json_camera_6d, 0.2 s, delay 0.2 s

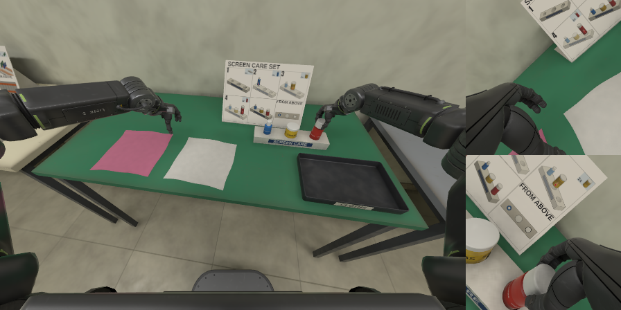R 381 -136 674, 0 65 76, 0 -76 65, 35, tips 13 14 104, 20 61 105, 5 62 106, -9 36 47, -18 35 43. L -230 -118 610, 0 65 76, -14 75 -64, 63, tips 13 -2 105, 20 -77 105, 5 -77 105, -9 -34 56, -18 -33 50. Base. Head 0 49. Camera 535, 0 -66 -75
{"right": {"position": [0.381, -0.136, 0.674], "rotation": [-1.000, -0.004, 0.001, 0.004, -0.757, 0.653], "gripper": 0.035, "thumb": [0.013, 0.014, 0.104], "index": [0.020, 0.061, 0.105], "middle": [0.005, 0.062, 0.106], "ring": [-0.009, 0.036, 0.047], "little": [-0.018, 0.035, 0.043]}, "left": {"position": [-0.230, -0.118, 0.610], "rotation": [0.991, 0.102, -0.092, -0.137, 0.752, -0.645], "gripper": 0.063, "thumb": [0.013, -0.002, 0.105], "index": [0.020, -0.077, 0.105], "middle": [0.005, -0.077, 0.105], "ring": [-0.009, -0.034, 0.056], "little": [-0.018, -0.033, 0.050]}, "base": [0.000, 0.000, 0.000], "head": [0.000, 0.849]}

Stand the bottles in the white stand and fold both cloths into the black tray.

{"right": {"position": [0.381, -0.136, 0.674], "rotation": [-1.000, -0.004, 0.001, 0.004, -0.757, 0.653], "gripper": 0.020, "thumb": [0.013, 0.032, 0.101], "index": [0.019, 0.051, 0.103], "middle": [0.005, 0.052, 0.102], "ring": [-0.009, 0.036, 0.047], "little": [-0.018, 0.035, 0.043]}, "left": {"position": [-0.230, -0.118, 0.610], "rotation": [0.991, 0.101, -0.093, -0.137, 0.752, -0.645], "gripper": 0.063, "thumb": [0.013, -0.001, 0.105], "index": [0.020, -0.077, 0.105], "middle": [0.005, -0.077, 0.105], "ring": [-0.009, -0.034, 0.055], "little": [-0.017, -0.033, 0.050]}, "base": [0.000, 0.000, 0.000], "head": [-0.001, 0.849]}
